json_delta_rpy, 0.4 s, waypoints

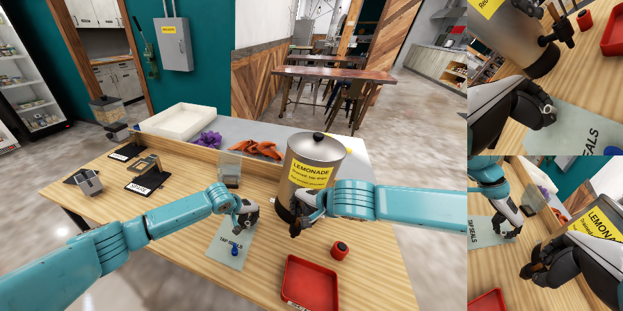R 505 -102 951, 0 0 -100, 94 35 0, 34, tips 15 22 124, 24 70 126, 6 71 125. L 537 54 826, 0 0 -100, -77 64 0, 15, tips 15 -30 124, 24 -60 125, 6 -60 125. Base. Camera 144 19 1410, 80 18 -58, 22 -98 0

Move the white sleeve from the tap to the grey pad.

{"right": {"position": {"x": 0.4, "y": 0.6, "z": -17.0}, "rotation": {"roll": 0.0, "pitch": -0.1, "yaw": 0.1}, "grip": 0.20, "thumb": {"thumb_x": 0.1, "thumb_y": 6.1, "thumb_z": 0.0}, "index": {"index_x": 0.0, "index_y": -11.4, "index_z": 0.1}, "middle": {"middle_x": 0.0, "middle_y": -8.0, "middle_z": 0.0}}, "left": {"position": {"x": -0.3, "y": 0.0, "z": 32.9}, "grip": 0.29, "thumb": {"thumb_x": 0.0, "thumb_y": 7.4, "thumb_z": 0.0}, "index": {"index_x": -0.1, "index_y": -9.7, "index_z": -0.1}, "middle": {"middle_x": 0.0, "middle_y": -9.6, "middle_z": -0.1}}, "base": {"forward": -0.1, "left": 0.0, "turn_left": 0.0}}
